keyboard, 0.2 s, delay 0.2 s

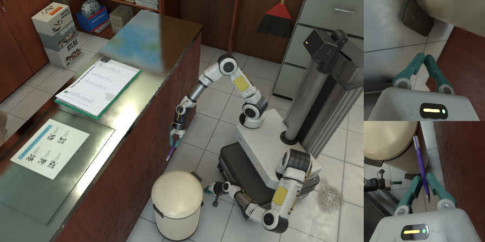R -28 1242 867, -25 74 -62, -93 0 37, 8. L 160 1523 740, -57 77 28, -69 -64 34, 0. Camera 1652, 1 77 64, 100 -1 0

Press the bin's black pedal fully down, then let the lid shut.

R> x8
